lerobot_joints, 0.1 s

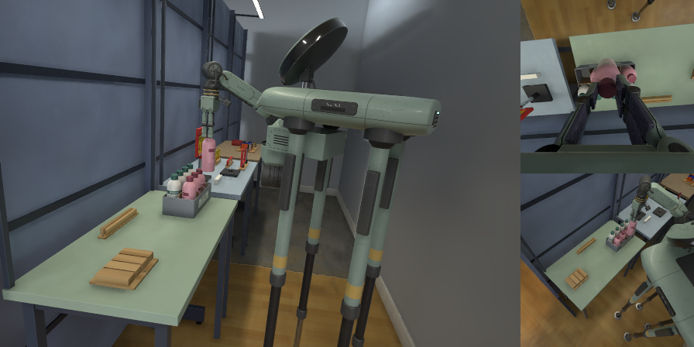R joints 64 114 -52 107 -52 115 -142, 572 -15 340, -1 0 -100, -37 93 0, 28. Torso joints 607. Base. Camera -289 957 517, 51 -83 -25, -84 -54 9
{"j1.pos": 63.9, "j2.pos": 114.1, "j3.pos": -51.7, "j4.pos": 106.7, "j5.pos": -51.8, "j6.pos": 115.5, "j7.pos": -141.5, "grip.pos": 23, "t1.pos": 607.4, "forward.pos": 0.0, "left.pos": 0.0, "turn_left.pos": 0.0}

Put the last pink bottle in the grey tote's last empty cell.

{"j1.pos": 64.3, "j2.pos": 116.7, "j3.pos": -56.7, "j4.pos": 97.2, "j5.pos": -55.6, "j6.pos": 115.7, "j7.pos": -151.8, "grip.pos": 18, "t1.pos": 608.2, "forward.pos": 0.0, "left.pos": -0.1, "turn_left.pos": 0.0}
